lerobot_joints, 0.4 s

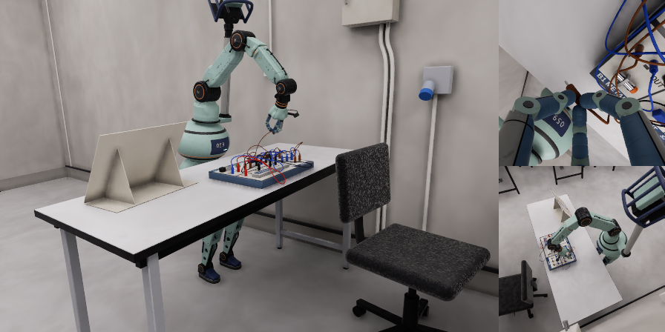R joints 2 36 93 12 72 72, 408 29 923, -46 20 -86, 9 -96 -28, 7, tips 0 -17 146, 8 1 142, -9 2 143. Torso joints 278. Base. Camera 1470 -1468 1174, -62 75 -23, 78 63 -3
{"j1.pos": 2.3, "j2.pos": 36.0, "j3.pos": 93.4, "j4.pos": 11.6, "j5.pos": 71.8, "j6.pos": 71.8, "grip.pos": 5, "thumb_x.pos": 0.0, "thumb_y.pos": -17.2, "thumb_z.pos": 146.4, "index_x.pos": 7.9, "index_y.pos": 1.2, "index_z.pos": 142.3, "middle_x.pos": -8.9, "middle_y.pos": 1.7, "middle_z.pos": 143.2, "t1.pos": 278.2, "forward.pos": 0.0, "left.pos": 0.0, "turn_left.pos": 0.0}

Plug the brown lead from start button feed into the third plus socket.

{"j1.pos": -1.4, "j2.pos": 46.2, "j3.pos": 71.3, "j4.pos": -8.2, "j5.pos": 80.8, "j6.pos": 103.1, "grip.pos": 0, "thumb_x.pos": 0.0, "thumb_y.pos": -17.2, "thumb_z.pos": 146.4, "index_x.pos": -2.0, "index_y.pos": 0.8, "index_z.pos": 137.4, "middle_x.pos": 1.2, "middle_y.pos": 1.3, "middle_z.pos": 138.5, "t1.pos": 278.2, "forward.pos": 0.0, "left.pos": 0.0, "turn_left.pos": 0.0}
